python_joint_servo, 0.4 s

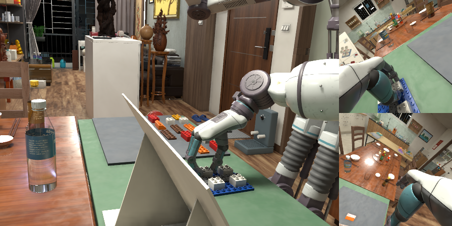R joints 74 47 -47 119 54 -101 53, 639 -187 514, 0 0 -100, 100 0 0, 119, tips 21 -14 152, 30 130 154, 6 130 155. L joints 15 55 -43 117 8 -62 68, 512 288 35, 4 0 -100, -99 -16 -4, 25, tips 22 -37 153, 34 -83 154, 9 -82 154. Torso joints 566. Camera 779 1088 398, -19 -95 -25, -98 18 5
right.servo_j([1.296, 0.814, -0.812, 2.077, 0.944, -1.764, 0.928])
right.gripper.move(0.119)
right.move_thumb(0.021, -0.014, 0.152)
right.move_index(0.030, 0.130, 0.154)
right.move_middle(0.006, 0.130, 0.155)
left.servo_j([0.269, 0.965, -0.755, 2.049, 0.136, -1.087, 1.187])
left.gripper.move(0.025)
left.move_thumb(0.022, -0.037, 0.153)
left.move_index(0.034, -0.083, 0.154)
left.move_middle(0.009, -0.082, 0.154)
torso.move(0.566)

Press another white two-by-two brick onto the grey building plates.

right.servo_j([1.298, 0.812, -0.812, 2.074, 0.944, -1.765, 0.928])
left.servo_j([0.262, 0.955, -0.758, 2.027, 0.124, -1.069, 1.188])
left.gripper.move(0.010)
left.move_thumb(0.025, -0.065, 0.142)
left.move_index(0.031, -0.068, 0.150)
left.move_middle(0.008, -0.067, 0.148)
